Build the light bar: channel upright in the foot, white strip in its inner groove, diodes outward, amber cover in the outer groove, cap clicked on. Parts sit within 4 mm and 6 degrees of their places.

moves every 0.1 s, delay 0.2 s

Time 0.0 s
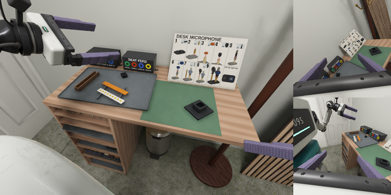C542 R541565268424546546557514581128e605592191 L467539356562528573562540432128e388581283 E532542

hold
B500500502
B500500508
B500500516
B500500523
L499500500 B500500531
B500500538
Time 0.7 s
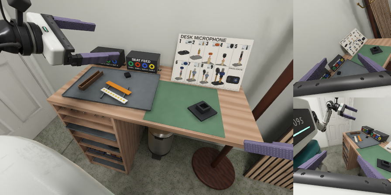C542 R541565268424546546557514581128e605592191 L467539356562528573562540432128e388581283 E532542

B500500545
L499500500 B500500551
R499500501 B500500557
B500500562
B500500567
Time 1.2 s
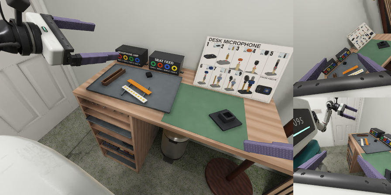C542 R541565268424546546557514581128e605592191 L466539356562528573562540432128e388581282 E532542

B500500571
B500500574
L499500500 B500500577
B500500579
B500500580
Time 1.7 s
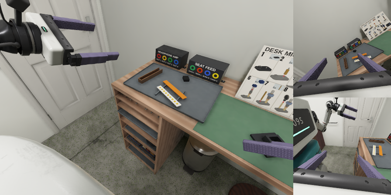C542 R541565269424546546557514581128e605592191 L466539356562528573561540432128e388581282 E532542

B500500580
B500500580
B500500580
B500500578
B500500575
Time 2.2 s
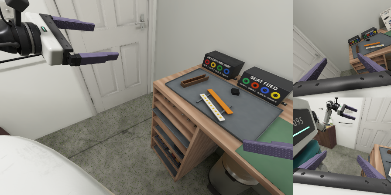C542 R541565269424546546557514581128e605592191 L466539356562528573561540432128e388581282 E532542

B500500572
B500500568
L501500500 B500500563
B500500558
B500500553
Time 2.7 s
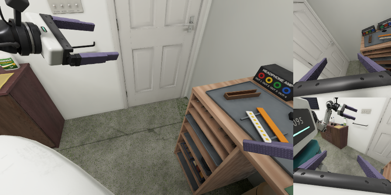C542 R541565269424546546557514581128e605592191 L466539356562528573561540432128e388581282 E532542

B500500547
B500500540
R501500499 L501500500 B500500533
B500500526
B500500519
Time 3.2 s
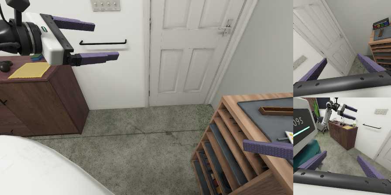C542 R541565268424546546557514581128e605592191 L466539356562528573562540432128e388581282 E532542

B500500511
L501500500 B501500503
B507500500
B517500499
L501501502 B529500500
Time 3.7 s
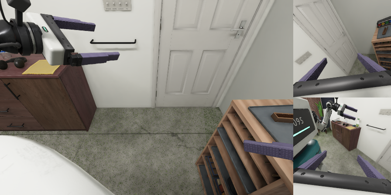C542 R541565268424546546557513581128e605592191 L467539356562528573562540432128e388581283 E532542

B539500500
B547500500
B554500499
B559500499
B563500500
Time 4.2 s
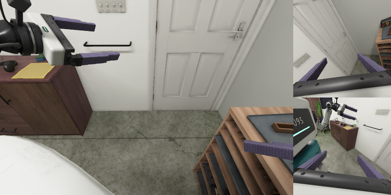C542 R541565268424546547558513581128e605592191 L467539356562528573562540432128e388581283 E532542

B565500500
B564500499
B562500499
B559500500
B553500500
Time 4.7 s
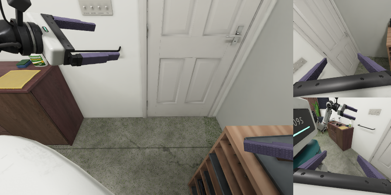C542 R541565268424546546557514581128e605592190 L467539356562528573561540432128e387581282 E532542

B546500500
B538500499
B528500499
B518500500
hold
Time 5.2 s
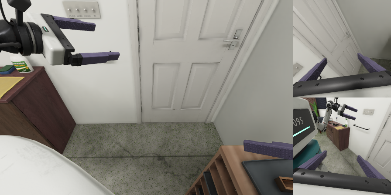C542 R541565268424546546557514581128e605592190 L467539356562528573561540432128e387581282 E532542

hold
hold
hold
hold
hold
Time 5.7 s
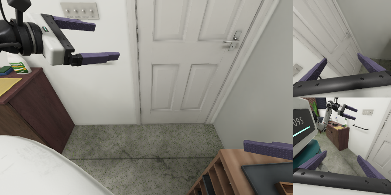C542 R541565268424546546557514581128e605592191 L467539356562528573562540432128e388581283 E532542

hold
E494501
E472502
E440505
E408508
E386510
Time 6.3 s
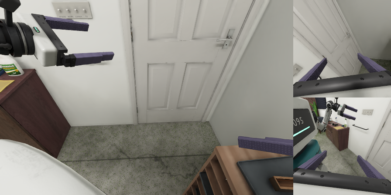C543 R537565273420546538549514586128e608592202 L453539352554528579568540439128e382581271 E526543

E379510
E388509
E414507
E449505
hold
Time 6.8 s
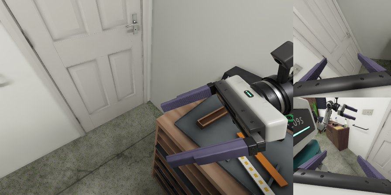C545 R504564286412546486491514599128e603591268 L390538304500528596591540488128e377580197 E492546

hold
hold
hold
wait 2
R501501502499501499460
R503502504498503499460
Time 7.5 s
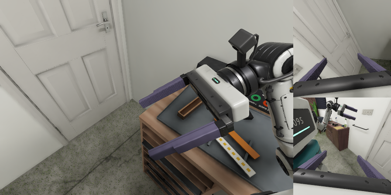C546 R499564286414546479483514598128e599591276 L384538295492528596592540496128e380579187 E487546

R506505508495507498460
R508507511493509496460
R510509514492511495462
R512510517491513494500
R513511517490514494500
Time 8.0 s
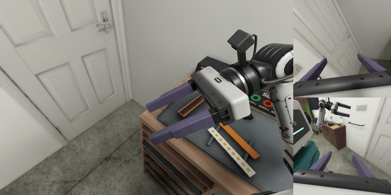C546 R502567291414549486498524597088e603589273 L384538295492528596592540496128e380579187 E487546

R513511517490514494500
R513511517490514494500
R513511516490514494500
R513511516490514494500
R513510516490514495500
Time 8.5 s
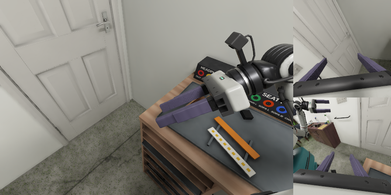C546 R510573300418557498527541587065e610585270 L384538295492528596592540496128e380579187 E487546

R513511517490514495500
R513511516490513494500
R514511516490513494500e504493503
R514511516490514494500e503494503
R513511516490514494500
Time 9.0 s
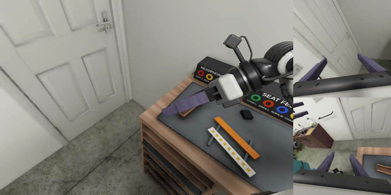C546 R517579309425566507553552567065e614581269 L384538295492528596592540496128e380579187 E487546

R513511515491513494500
R514511515491513494500
R514510515490514494500
R514510515490514494500
R514511515490514494500
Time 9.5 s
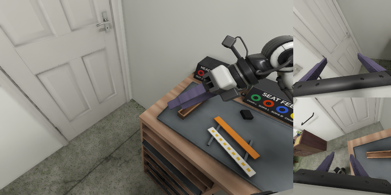C546 R525585318436576512573556539065e616577272 L384537295492528596592540496128e380579187 E487546

R514511515490514494500
R514511515490513494500
R514511514490513494500
R514510514491514494500
R514510514491514494500
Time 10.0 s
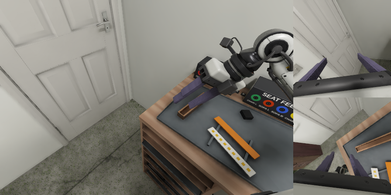C546 R533591326448585511586551507065e614574276 L384537295492528596592540496128e380579187 E487546

R514511514490513494500
R513511514490513494500e495494510
R513510514490514494500e498490510
R514510514490514494500e497491510
R514510514491514495500e496491510
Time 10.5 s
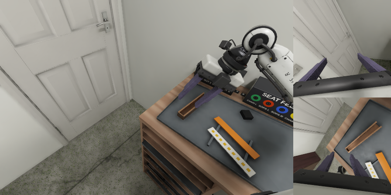C546 R540597334461592506588539475065e612570282 L384538295492528596592540496128e380579187 E487546

R514510513491513494500e497489510
R514510513490513494500e496488511
R513509513490514494500e495489511
R513509513491514494500e494490511
R514510513491514494500e493489512
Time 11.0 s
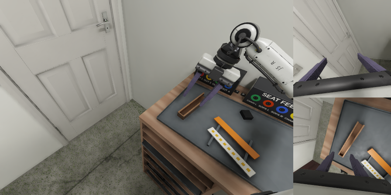C546 R548603342472596496581522446065e609565288 L384538295492528596592540496128e380579187 E487546

R513510513491513495500e492489512
R512508512491512495500e492489511
R510506510493510495500e491492510
R507504507496507497500
R504503504497504498500
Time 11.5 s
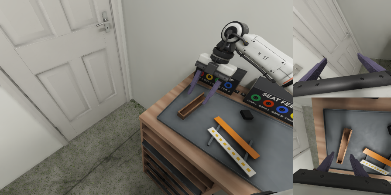C546 R555607348479597485567503426065e605559295 L384538295492528596592540496128e380579187 E487546

R502502502499502499500
hold
hold
hold
R498508499
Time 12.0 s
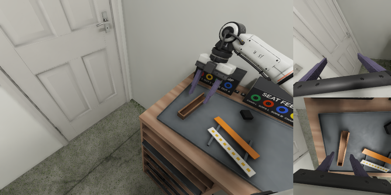C546 R556608350480597483564500423065e603559296 L384538295492528596592540496128e380579187 E487546

R497516497
R497519497
R498519498
R498518499
R499515499
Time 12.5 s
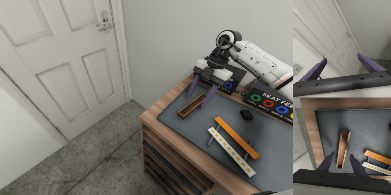C546 R555616349480597484564500423065e603562294 L384538295492528596592540496128e380579187 E487546

R499510500
R499507500
hold
hold
hold
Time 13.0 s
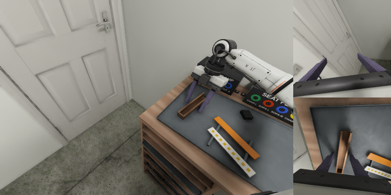C546 R554621348480597484564500423065e603564294 L384538295492528596592540496128e380579187 E487546

R500500500500500500460
R500500500500500500460
R500500500500500500460
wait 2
R500500500500500500460
R500500500500500500490
R500500500500500500490
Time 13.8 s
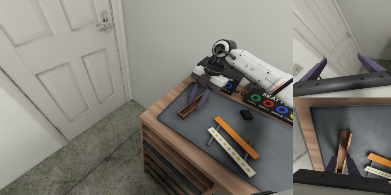C546 R554621348480597484564500423034e603564294 L384538295492528596592540496128e380579187 E487546

R500500500500500500490
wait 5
R500493500
R500485500
R500477500503498500500
R500473500506495500500
R499472500510491501500
R498475500512489502500
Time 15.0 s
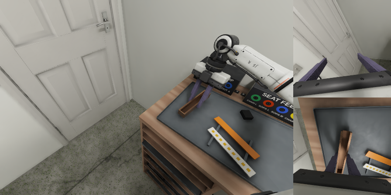C546 R554614348481597486566503425034e605561293 L384538295492528596592540496128e380579187 E487546

R499477500513488502500
R499476499513488502500
R498476499513489502500
R498476500513489502500
R498478500512489502500
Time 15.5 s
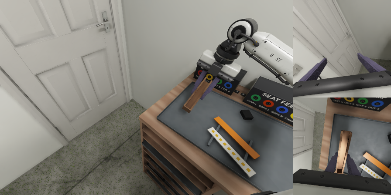C546 R553600348479598506580521443034e614556288 L384538295492528596592540496128e380579187 E487546

R498481500510491502500
R499487499507494501500
R499492499504496501500
hold
R500499501501500500500
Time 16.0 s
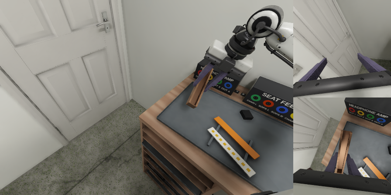C546 R553590348474594521587532462034e619554283 L384538295492528596592540496128e380579187 E487546

hold
hold
R500500499
B500500495
B500500488
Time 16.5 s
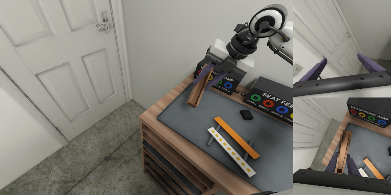C546 R552590348474594522587533464034e619553283 L384538295492528596592540496128e380579187 E487546

B500500479
B500500470
R501500500 L501500501 B500500462
B500500454
B500500447
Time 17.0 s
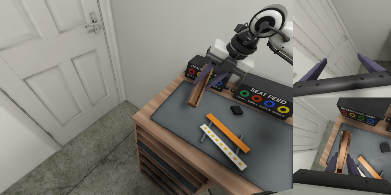C546 R553590348474594522587533463034e619553283 L384538295492528596592540496128e380579187 E487546

R501499499 B500500441
B499500436
B500500431
B500500427
L500500501 B500500424
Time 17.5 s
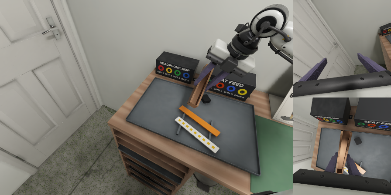C546 R553590348473594522587533464034e619553282 L384538295492528596592540496128e380579187 E487546

B500500422
R501500500 B500500421
B500500421
B500500422
B500500424
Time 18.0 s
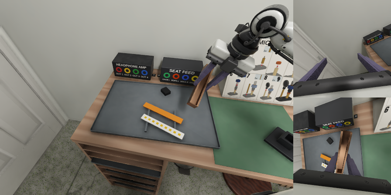C546 R553590348473594522587533464034e619553282 L384538295492528596592540496128e380579187 E487546

B500500426
B500500430
B500500435
B500500440
R499499500 L500500499 B500500446
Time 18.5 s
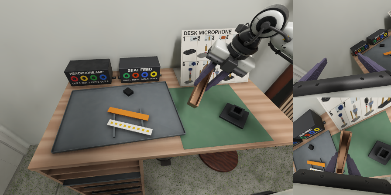C546 R553590348473594522587533464034e619553282 L384538295492528596592540496128e380579187 E487546

B500500453
B500500461
B500500468
R499500500 L499500499 B500500476
B500500485
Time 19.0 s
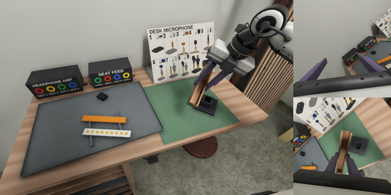C546 R553590348473594522587533464034e619553282 L384538295492528596592540496128e380579187 E487546

R499499500 L499500499
R499499500
hold
hold
hold
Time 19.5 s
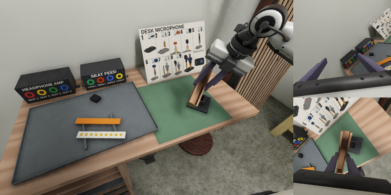C546 R552590348474594522587533463034e619553283 L384538295492528596592540496128e380579187 E487546

R500499500501499500500
R501499501503497500500
R502499502507495501500
R503499504509492502500
R504499505511490502500
R504499505513489502500
